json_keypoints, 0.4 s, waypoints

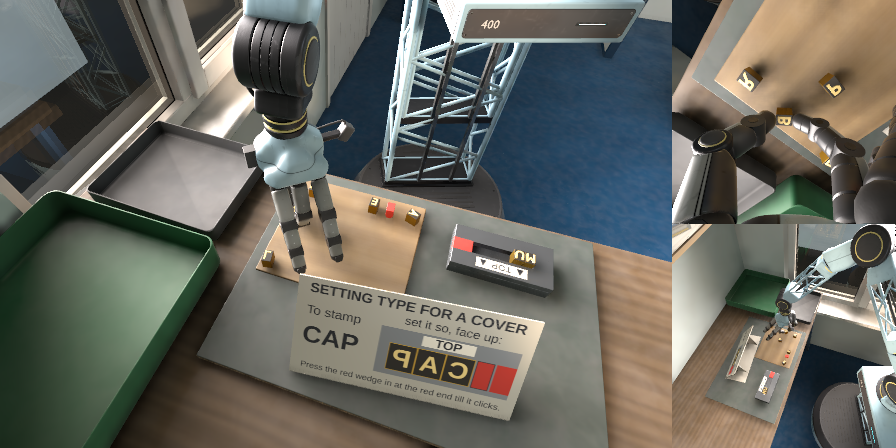R 506 -441 50, 0 0 -100, 95 32 0, 19, tips 0 -22 176, 30 124 157, 0 20 178, -30 125 157. Camera 928 -388 568, -59 3 -81, 3 100 1
{"arm": {"points": [507.0, -440.8, 170.1, 488.0, -446.7, 50.2, 524.9, -434.3, 50.1], "thumb": [0.0, -22.1, 176.0], "index": [30.3, 124.2, 157.2], "middle": [0.0, 20.1, 178.0], "ring": [-30.3, 124.6, 157.1]}}

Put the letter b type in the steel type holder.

{"arm": {"points": [506.5, -437.1, 201.3, 496.7, -441.0, 81.3, 518.5, -434.7, 81.4], "thumb": [0.0, -18.6, 174.9], "index": [30.3, 114.0, 166.3], "middle": [0.0, 14.5, 176.0], "ring": [-30.3, 114.7, 165.7]}}
